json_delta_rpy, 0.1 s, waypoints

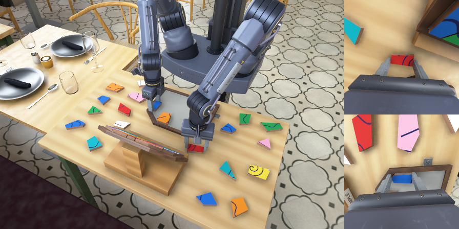R 403 -94 26, 0 -1 -100, -100 -8 0, 56. L 511 163 18, 0 0 -100, 31 -95 0, 61. Base. Camera 1048 374 789, -60 -35 -72, -50 87 -1

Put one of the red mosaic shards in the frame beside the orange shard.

{"right": {"position": {"x": 0.0, "y": -0.3, "z": -0.6}, "rotation": {"roll": 0.0, "pitch": 0.1, "yaw": 0.0}, "grip": 0.57}, "left": {"position": {"x": 0.0, "y": 0.1, "z": 0.2}, "rotation": {"roll": 0.1, "pitch": -0.1, "yaw": -0.2}, "grip": 0.20}, "base": {"forward": -0.2, "left": -0.1, "turn_left": 0.0}}
